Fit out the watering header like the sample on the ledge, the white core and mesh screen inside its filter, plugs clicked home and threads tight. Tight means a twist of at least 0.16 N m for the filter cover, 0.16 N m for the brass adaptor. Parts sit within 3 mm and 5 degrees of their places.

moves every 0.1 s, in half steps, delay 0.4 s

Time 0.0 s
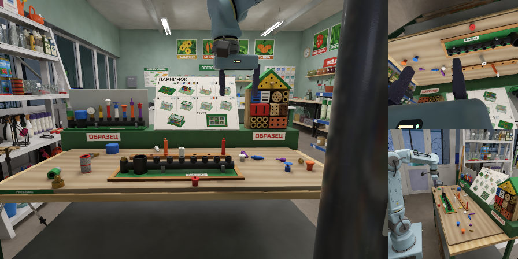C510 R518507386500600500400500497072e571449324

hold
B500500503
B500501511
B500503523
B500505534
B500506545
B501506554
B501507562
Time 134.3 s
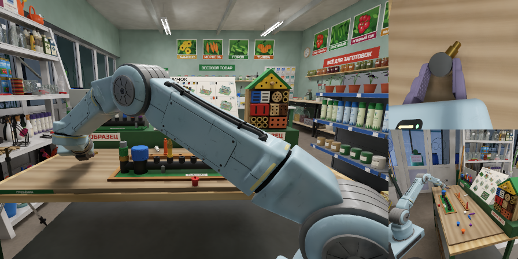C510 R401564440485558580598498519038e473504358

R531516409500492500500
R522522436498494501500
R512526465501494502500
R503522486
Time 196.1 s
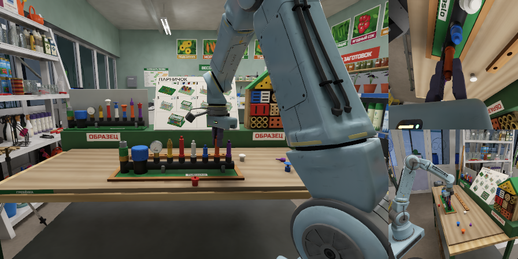C510 R517548418500600500448500585013e530457348

R503454503500500500505
R530448512499508498500
R559456524496520495500
R582484534497532493500
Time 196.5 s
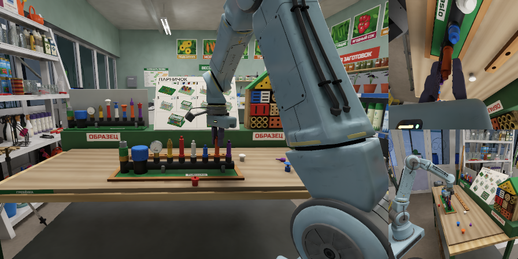C510 R516547419500600500448500585020e530458348

R594514538497540493500
R600532541498544490500
R597534539498544490500
R597538539500546489500
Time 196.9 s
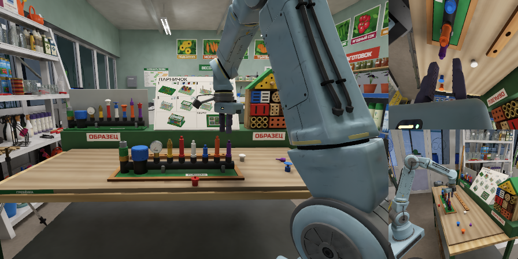C510 R525537423502600498457502590025e533457347

R597540539499544487500
R597542539501544487500
R597542539502544489500e515542567
R594544538502542489500e522546567
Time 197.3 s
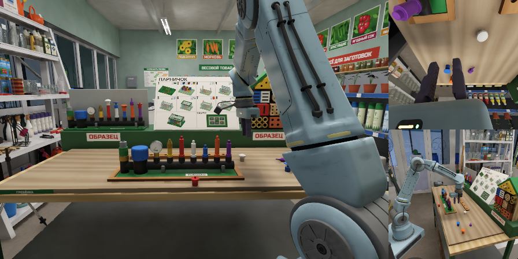C510 R547544432508600495489506599025e533461358

R594546536502538489500
R583546532503532490500
R570542526503526492500
R545534517502514495500
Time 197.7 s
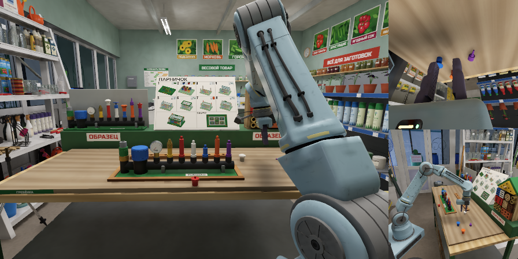C510 R568553441515599492523505597025e534470372

R523526508501504497500
R507514502
R502506499
hold
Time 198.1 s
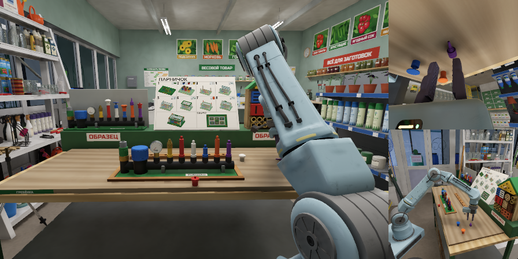C510 R585563448519598489545501589025e539480386

hold
R501508497501498497500
R504518494500496496500
R504524494
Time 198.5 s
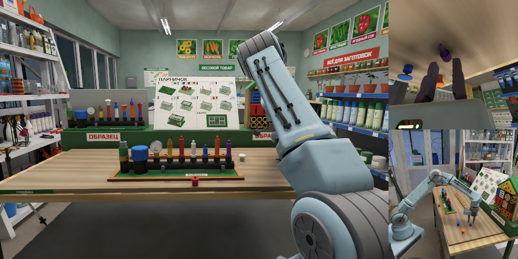C510 R587566449520597489545501589025e540483388

R505526496
R504522499
R502514499
R500506496
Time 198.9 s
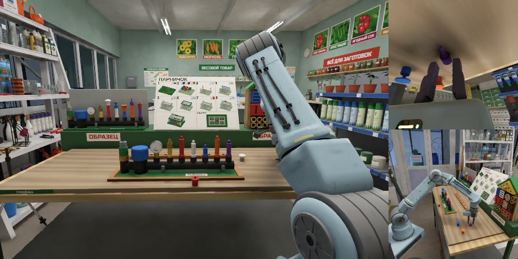C510 R587568448522597490544499590025e539483388

R498502494
R498502494
hold
hold
